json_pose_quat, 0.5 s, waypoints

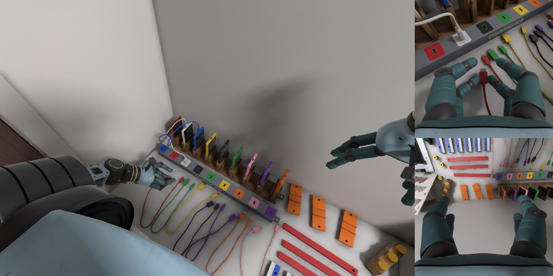R 453 -109 427, 0 0 -100, 0 100 0, 112, tips 19 -66 131, 19 66 131, -19 66 131, -19 -66 131. L 337 394 49, 62 -44 -65, -55 -83 4, 30, tips 19 28 131, 19 -18 131, -19 -15 131, -19 14 132. Base. Camera 115 46 772, 52 36 -78, 57 -82 0
{"right": {"position": [0.453, -0.109, 0.427], "rotation": [0.000, 0.000, -1.000, 0.001], "gripper": 0.112, "thumb": [0.019, -0.066, 0.131], "index": [0.019, 0.066, 0.131], "middle": [-0.019, 0.066, 0.131], "ring": [-0.019, -0.066, 0.131]}, "left": {"position": [0.337, 0.394, 0.049], "rotation": [0.140, 0.871, -0.254, 0.396], "gripper": 0.030, "thumb": [0.019, 0.028, 0.131], "index": [0.019, -0.018, 0.131], "middle": [-0.019, -0.015, 0.131], "ring": [-0.019, 0.014, 0.132]}, "base": [0.000, 0.000, 0.000]}

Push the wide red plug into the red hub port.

{"right": {"position": [0.452, -0.108, 0.427]}, "left": {"position": [0.342, 0.407, 0.059], "rotation": [0.184, 0.827, -0.487, 0.212], "middle": [-0.019, -0.003, 0.126], "ring": [-0.019, 0.002, 0.127]}}
